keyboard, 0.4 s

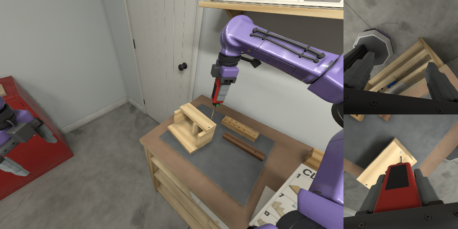R 187 310 454, 0 100 0, 2 0 -100, 46. L -370 334 200, 0 100 0, 11 0 99, 88. Base. Head -15 43. Camera 656, 0 68 73, 100 0 0

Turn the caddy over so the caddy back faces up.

R> x10 B 0 0 -1.2
